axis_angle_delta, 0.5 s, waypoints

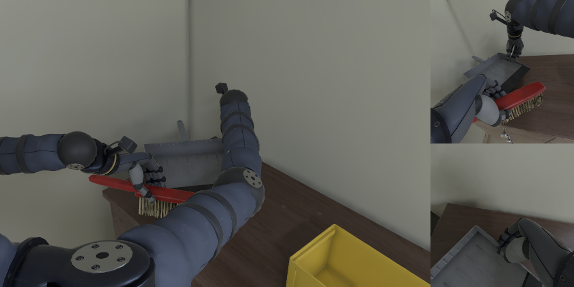R 743 -392 74, 12 39 -91, 43 -85 -31, 0, tips 15 40 124, 20 53 125, 3 52 125, -12 48 121, -28 50 110. L 512 -207 125, -8 -45 -89, -96 29 -6, 30, tips 14 -24 124, 20 -69 125, 3 -68 125, -13 -66 121, -28 -65 110. Camera -191 -337 694, 85 -1 -53, 1 -100 2

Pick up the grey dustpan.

right position: 0.3 -0.3 0.1; rotation: 0.03 0.01 -1.00 18.2; thumb: 0.4 3.8 -2.2; index: -0.1 -2.1 -1.0; middle: 0.1 -0.9 -0.4; ring: 0.1 -0.5 -0.3; little: 0.0 0.0 0.0
left position: 1.5 -0.3 -3.1; rotation: -0.14 -0.10 0.98 3.2; gripper: 1.4; thumb: 0.1 -4.2 -1.9; index: 0.0 2.5 -0.9; middle: 0.2 1.3 -0.5; ring: 0.1 0.7 -0.2; little: 0.0 0.1 0.0
